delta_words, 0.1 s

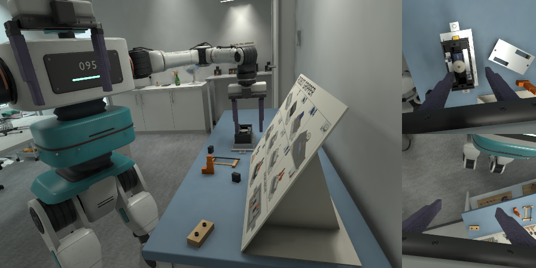R -261 50 492, 0 100 0, 62 0 78, 128. L 150 284 853, 0 100 0, 97 0 -24, 76. Base. Camera 351, -3 32 95, 99 10 0

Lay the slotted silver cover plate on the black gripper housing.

L up 7 B500500500
